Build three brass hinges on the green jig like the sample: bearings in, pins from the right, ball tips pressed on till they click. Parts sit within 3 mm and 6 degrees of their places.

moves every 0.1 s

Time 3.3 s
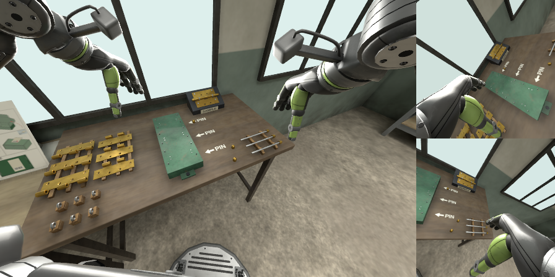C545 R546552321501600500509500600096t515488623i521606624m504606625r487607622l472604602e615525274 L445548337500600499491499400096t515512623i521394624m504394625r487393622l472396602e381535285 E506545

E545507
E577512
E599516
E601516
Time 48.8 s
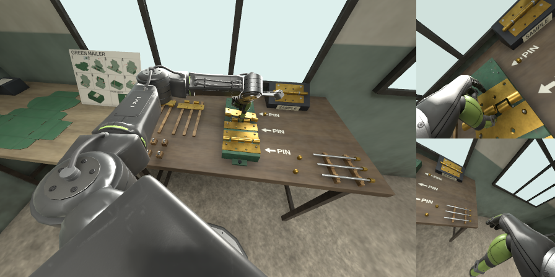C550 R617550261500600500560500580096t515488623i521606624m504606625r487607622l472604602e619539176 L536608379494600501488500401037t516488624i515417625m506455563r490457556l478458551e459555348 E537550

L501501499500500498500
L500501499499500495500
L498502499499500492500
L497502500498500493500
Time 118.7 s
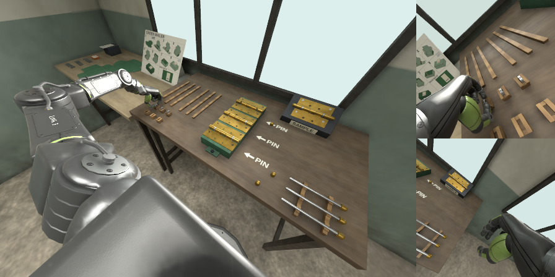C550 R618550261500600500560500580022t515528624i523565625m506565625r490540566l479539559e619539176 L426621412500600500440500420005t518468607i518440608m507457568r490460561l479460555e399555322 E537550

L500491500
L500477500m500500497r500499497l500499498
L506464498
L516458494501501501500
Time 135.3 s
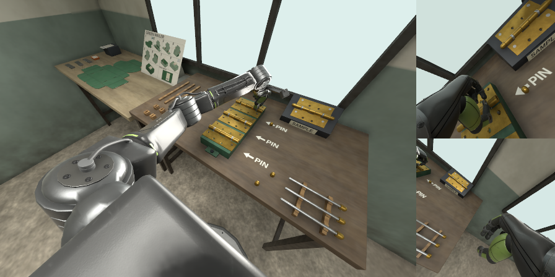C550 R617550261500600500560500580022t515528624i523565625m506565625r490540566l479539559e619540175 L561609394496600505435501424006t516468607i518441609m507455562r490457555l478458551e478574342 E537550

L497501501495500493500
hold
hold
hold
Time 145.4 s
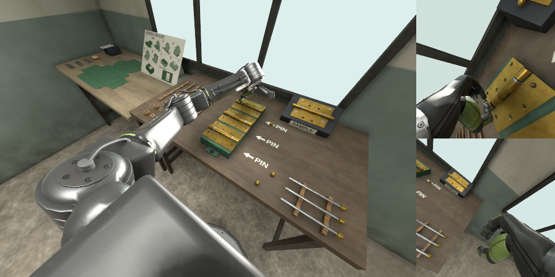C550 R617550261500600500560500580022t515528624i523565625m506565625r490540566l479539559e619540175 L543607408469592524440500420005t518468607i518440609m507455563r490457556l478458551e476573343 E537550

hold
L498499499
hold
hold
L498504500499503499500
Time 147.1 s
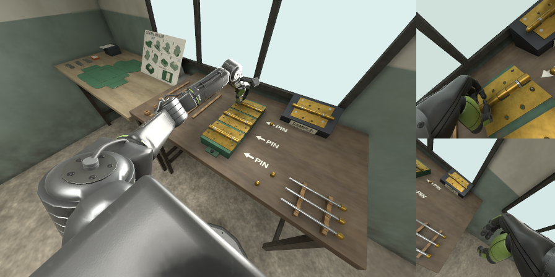C550 R617550261500600500560500580022t515528624i523565625m506565625r490540566l479539559e619540175 L543610408503600499436501423005t517468607i518440609m507455563r490457556l478458551e467577344 E537550

hold
L499502500
L499505500
L499506500
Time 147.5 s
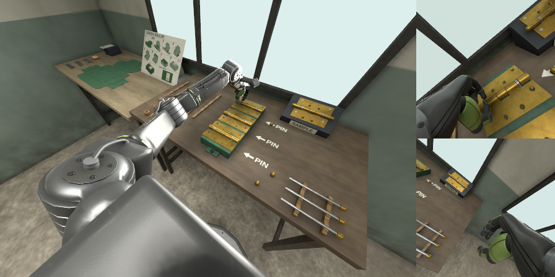C550 R617550261500600500560500580022t515528624i523565625m506565625r490540566l479539559e619540175 L542611408503600499436501423005t517468607i518440609m507455563r490457556l478458551e467577344 E537550

L499505500t500491496i502510495
L499504500t500497499i501503499
Lt500501500i500499500
L499500499t500504500i499496500
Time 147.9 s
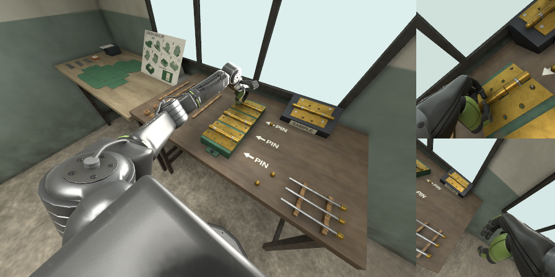C550 R617550261500600500560500580022t515528624i523565625m506565625r490540566l479539559e619540175 L542613408503600499436501423006t517468607i518440609m507455563r490457556l478458551e467578343 E537550

Lt500506500i499494500
Lt500506500i499492500m500501505r500500503l501501504
Li499494499m500502507r500501504l500501503
Li500497499m500502507r500502507l501502505
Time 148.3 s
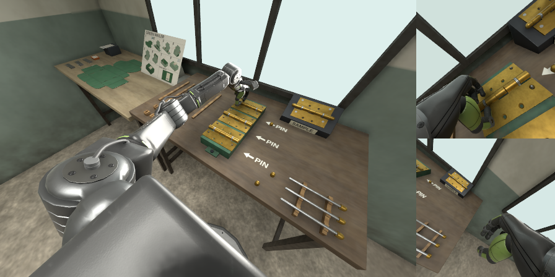C550 R617550261500600500560500580022t515528624i523565625m506565625r490540566l479539559e619540175 L543613408503600499436501423016t517475607i517432609m507456567r490458558l478459553e467578343 E537550

L499495499m500500506r500501504l500501503
L499487499m500500505r500499504l500500503
L499478500r500500502l500500503
L499470500r500500502l500500502
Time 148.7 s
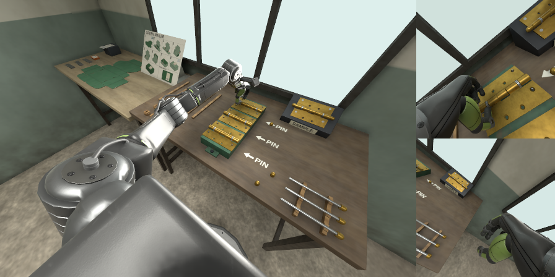C550 R617550261500600500560500580022t515528624i523565625m506565625r490540566l479539559e619540175 L542609408503600499436501423016t517475607i517431608m507457574r490458564l478460557e467576344 E537550

L499468499
L499474499r500501501l501500501
L499483499r500501501
Lr500501501
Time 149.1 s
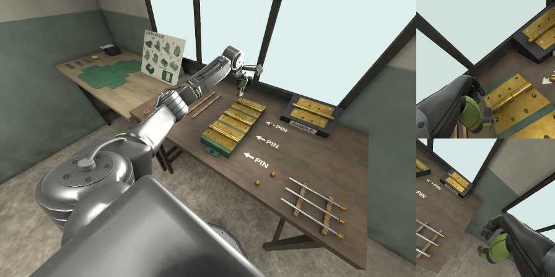C550 R617550261500600500560500580022t515528624i523565625m506565625r490540566l479539559e619540175 L542598408503600499436501423016t517475607i517431608m507457574r490460565l479460559e468571345 E537550

hold
L499499500
hold
B498501503
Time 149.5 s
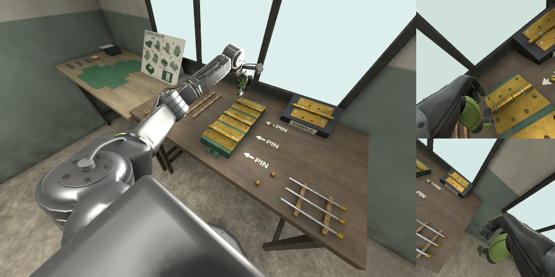C550 R617550261500600500560500580022t515528624i523565625m506565625r490540566l479539559e619540175 L542598408503600499436501423016t517475607i517431608m507457574r490460566l479460559e468571345 E537550

B491503516
L498499499 B481505533
B472506547
B469507551
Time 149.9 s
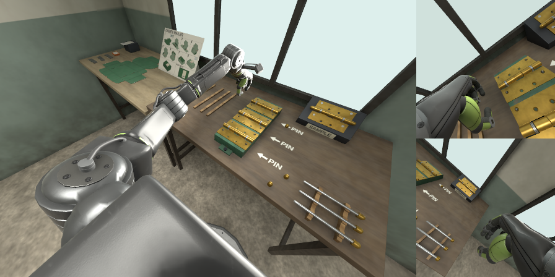C550 R617550260500600500560500580022t515528624i523565625m506565625r490540566l479539559e618540173 L542598408503600499436501423016t517475607i517431608m507457574r490460566l479460559e470571346 E537550

B473507545
B483505529
hold
hold
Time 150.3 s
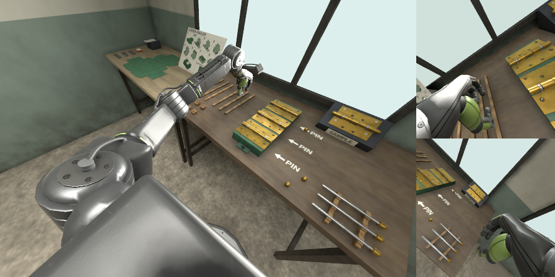C550 R618550261501600500560500580022t515528624i523565625m506565625r490540566l479539559e620540176 L543598409504600499436502423016t517475607i517431608m507457574r490460566l479460559e469571346 E537550

hold
hold
hold
hold
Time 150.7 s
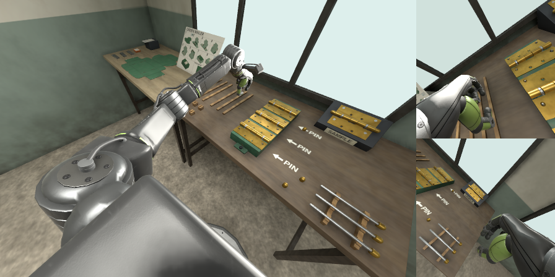C550 R617550260500600500560500580022t515528624i523565625m506565625r490540566l479539559e619540175 L542598408503600499436501423016t517475607i517431608m507457574r490460566l479460559e468571345 E537550

hold
hold
hold
hold
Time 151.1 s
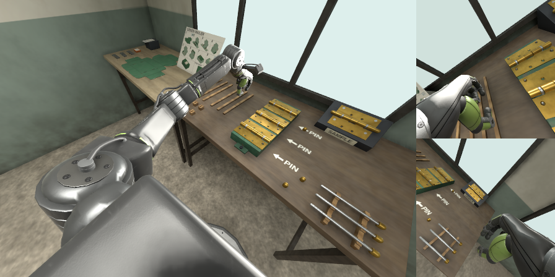C550 R617550261500600500560500580022t515528624i523565625m506565625r490540566l479539559e619540175 L542598408503600499436501423016t517475607i517431608m507457574r490460566l479460559e468571345 E537550

E495500
E475500
E444500
E410500
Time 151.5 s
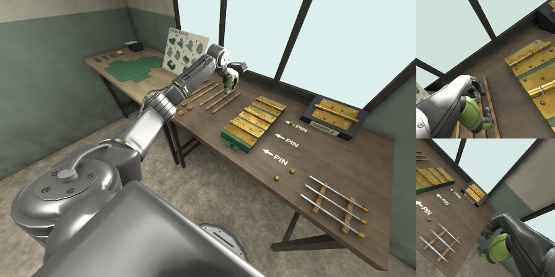C550 R613550276500600500548500588022t515528624i523565625m506565625r490540566l479539559e625540192 L518598412503600499447501415016t517475607i517431608m507457574r490460566l479460559e453571340 E529550

E384500
E373500
E378500
E401500
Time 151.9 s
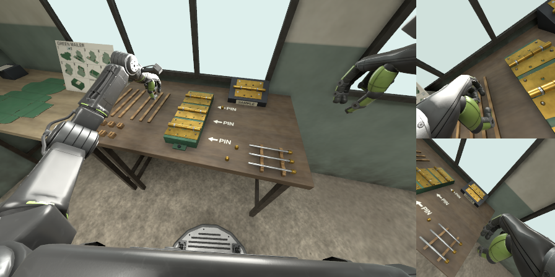C550 R575550327500600500498500600022t515528624i523565625m506565625r490540566l479539559e629540260 L426598398503600501496501400016t517475607i517431608m507457574r490460566l479460559e405571303 E499550

E435500
hold
hold
hold
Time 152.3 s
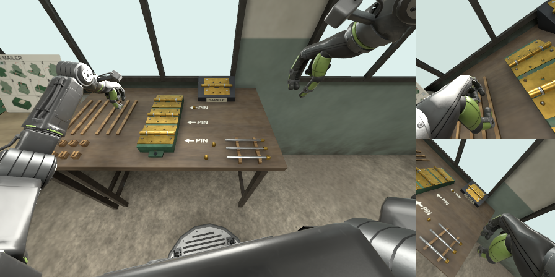C550 R559550338500600500482500598022t515528624i523565625m506565625r490540566l479539559e622540281 L400598384503600502513501401016t517475607i517431608m507457574r490460566l479460559e395571286 E490550

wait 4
Lt500501502i500498504m500500502
Lt501508511i500488513m499497518
Lt502523517i501474517m498481539
Lt499531513i504470511m499448546
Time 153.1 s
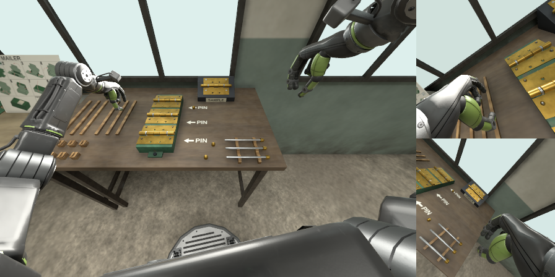C550 R559550339500600500482500598022t515528624i523565625m506565625r490540566l479539559e622540282 L399598384503600502513501401046t518490622i517410625m505448605r490460566l479460559e395571286 E490550

Lt500527505i505478503m501446532
Lt497514500i506490499m502457511
Lt498507499i503496499m501480500
hold
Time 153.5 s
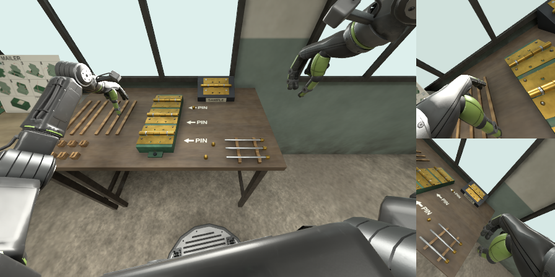C550 R559550339500600500482500598022t515528624i523565625m506565625r490540566l479539559e622540282 L399598384503600502513501401096t516511623i523395625m506395626r490460566l479460559e395571286 E490550

hold
R497509501499501500500 L511500492500502501500t500487501i500511501m500510500
R494520503498502500500 L525501484500505502500t500484501m500512500
R493526505498502500500 L536502478501507503500t500485501i500513500m500512500
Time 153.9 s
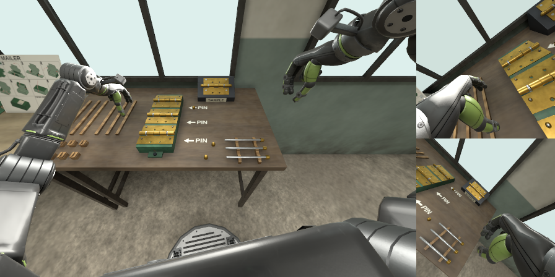C550 R557556340500600498483502599022t515528624i523565625m506565625r490540566l479539559e622540282 L406598380501600502508502400079t515499624i523405626m506404625r490460566l479460559e394574284 E490550

R492528505498502500500 L543502474501508504500t500488500i500511500m500512500
R492529505498503499500 L547503472500509504500t500486500i500512500m500512500
R492529505498503499500 L547503472500509504500t500487500i500512500m500512500
R492528506498502500500 L546503472500509504500t500489500i500511500m500512500
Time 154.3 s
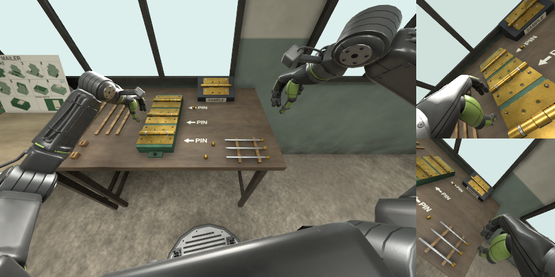C550 R554569342501600494487506599022t515528624i523565625m506565625r490540566l479539559e621543284 L426600368495600504495503400049t515484625i523420625m506418625r490460566l479460559e392579280 E490550

R492528506498502500500 L547503472500509504500t500491500i500512500m500512500
R492529505498502500500 L547503472500509504500t500501500i500501500m500501500
R492529505498503500500 L547503472500509503500t500493499i500504499m500503499r500500499l500500499
R492528505498503500500 L547503472500509503500t500500499i500502500m500502500r500500501l500501500e511504507
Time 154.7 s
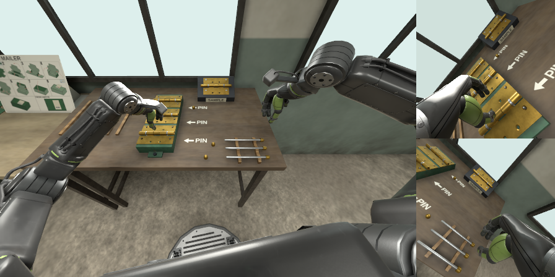C550 R550582345501600491491509599022t515528624i523565625m506565625r490540566l479539559e620546287 L447602356489599505482503402036t515478624i523427625m506425625r490460565l479460559e395583281 E490550

R492528506498503500500 L547503472500509504500t500492498i500507499m500507499r500500499l500500499
R492529506498502500500e493504510 L547502472501509504500t500500501i500502500m500503500r500500501l500500501
R492529506498502500500e493503510 L547503472501509504500t500496500i500501500r500499500
R492527505498503499500 L547503472500509504500t501490498i500504499m500504499r500499498l500500498
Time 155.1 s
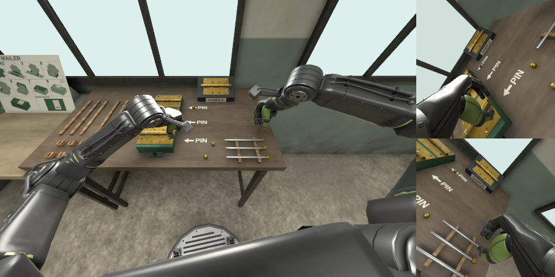C550 R547595348500599487494513599022t515528624i523565625m506565625r490540566l479539559e617548291 L467603345484598508468503405029t515474624i523431625m506430625r490460566l479461559e402585285 E490550

R492528505498503499500 L546502472500509504500t500498500i500501500m500501500r499500500l501500500
R492529505498502500500 L547503471500509504500t499504501i500499501m500500501r500500501l500500501
R492528506498502500500 L546504472501509504500
R492524505499502500500 L544509473501508504500e528497514
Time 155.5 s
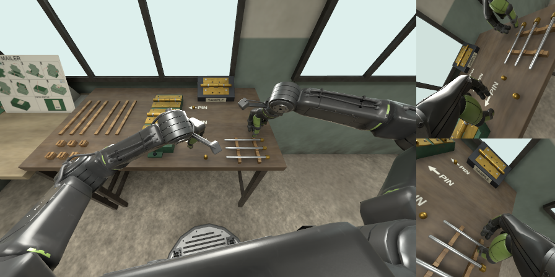C550 R544608350500599483498517599022t515528624i523565625m506565625r490540566l479539559e613551296 L487605333479597512456501410029t515475624i523430626m506430626r490459566l478461560e415587292 E490550

R494519503499502500500 L538515476500507503500e522493512
R496511501 L524520485500505502500t500501500e513499505
L509521493
L501514497
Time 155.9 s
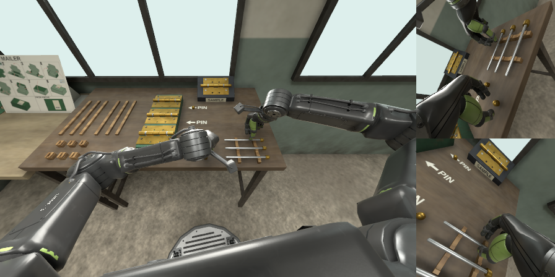C550 R542612351500599483499517598022t515528624i523565625m506565625r490540566l479539559e611553299 L496614328477596513451500413031t515476624i523430626m506430626r490459566l478461560e421587294 E490550

L499504499
hold
hold
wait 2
R498498498
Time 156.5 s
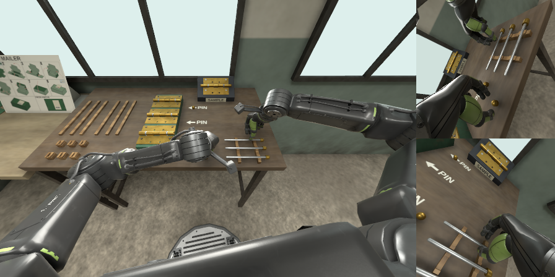C550 R542612351500599483499517599022t515528624i523565625m506565625r490540566l479539559e611553299 L496614328477596513451500413031t515476624i523430626m506430626r490459566l478461560e421588294 E490550

R498497498
hold
hold
hold
